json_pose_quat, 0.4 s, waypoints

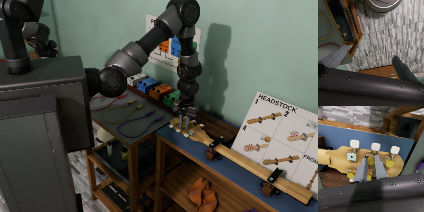R 164 -608 92, 0 0 -100, 67 74 0, 18. L 454 -52 211, 0 0 -100, 0 100 0, 110. Base. Camera -745 -138 829, 79 -30 -53, -33 -94 3
{"right": {"position": [0.164, -0.608, 0.092], "rotation": [0.002, 0.359, 0.933, -0.002], "gripper": 0.018}, "left": {"position": [0.454, -0.052, 0.211], "rotation": [0.000, 0.000, -1.000, 0.000], "gripper": 0.110}, "base": [0.000, 0.000, 0.000]}

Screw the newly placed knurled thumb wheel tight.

{"right": {"position": [0.163, -0.608, 0.091], "rotation": [0.000, 0.358, 0.934, 0.000], "gripper": 0.033}}
